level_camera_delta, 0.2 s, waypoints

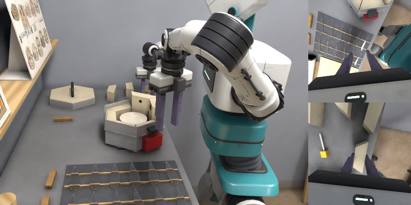R 7 579 1357, 1 100 0, 98 -1 18, 39. L 69 416 796, 0 100 0, 77 0 64, 53. Base. Camera 1493, 3 40 92, 100 -7 0

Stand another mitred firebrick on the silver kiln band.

R500462500500500500490 L500500500 B500500500
